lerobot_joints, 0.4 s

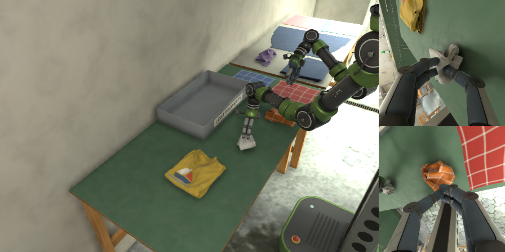R joints 20 3 116 57 -111 110, 464 -238 192, 6 20 -98, -25 -95 -21, 0, tips 0 -5 144, 12 3 146, -12 4 146. L joints -24 21 67 -8 -94 129, 512 137 51, -20 75 -63, 16 -61 -78, 4, tips 0 9 143, 12 -12 146, -12 -12 146. Torso joints 698. Base. Camera 53 1164 1004, 49 -61 -62, -80 -59 -4
{"right_j1.pos": 19.9, "right_j2.pos": 2.6, "right_j3.pos": 116.0, "right_j4.pos": 56.9, "right_j5.pos": -110.5, "right_j6.pos": 110.4, "right_grip.pos": 0, "right_thumb_x.pos": 0.0, "right_thumb_y.pos": -4.6, "right_thumb_z.pos": 144.5, "right_index_x.pos": 11.5, "right_index_y.pos": 3.4, "right_index_z.pos": 146.4, "right_middle_x.pos": -11.5, "right_middle_y.pos": 4.2, "right_middle_z.pos": 145.7, "left_j1.pos": -24.2, "left_j2.pos": 20.5, "left_j3.pos": 66.9, "left_j4.pos": -8.5, "left_j5.pos": -94.0, "left_j6.pos": 129.0, "left_grip.pos": 3, "left_thumb_x.pos": 0.0, "left_thumb_y.pos": 9.3, "left_thumb_z.pos": 142.9, "left_index_x.pos": 11.5, "left_index_y.pos": -12.4, "left_index_z.pos": 145.9, "left_middle_x.pos": -11.5, "left_middle_y.pos": -11.7, "left_middle_z.pos": 145.7, "t1.pos": 697.6, "forward.pos": 0.0, "left.pos": 0.0, "turn_left.pos": 0.0}

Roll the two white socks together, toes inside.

{"right_j1.pos": 19.9, "right_j2.pos": 2.6, "right_j3.pos": 116.0, "right_j4.pos": 56.9, "right_j5.pos": -110.5, "right_j6.pos": 110.4, "right_grip.pos": 0, "right_thumb_x.pos": 0.0, "right_thumb_y.pos": -3.7, "right_thumb_z.pos": 144.2, "right_index_x.pos": 11.5, "right_index_y.pos": 2.2, "right_index_z.pos": 145.9, "right_middle_x.pos": -11.5, "right_middle_y.pos": 3.6, "right_middle_z.pos": 145.0, "left_j1.pos": -26.3, "left_j2.pos": 24.9, "left_j3.pos": 56.2, "left_j4.pos": -10.4, "left_j5.pos": -90.2, "left_j6.pos": 132.1, "left_grip.pos": 0, "left_thumb_x.pos": 0.0, "left_thumb_y.pos": 2.8, "left_thumb_z.pos": 140.3, "left_index_x.pos": 11.5, "left_index_y.pos": -5.0, "left_index_z.pos": 143.1, "left_middle_x.pos": -11.5, "left_middle_y.pos": -3.7, "left_middle_z.pos": 142.6, "t1.pos": 697.6, "forward.pos": 0.0, "left.pos": 0.0, "turn_left.pos": 0.0}
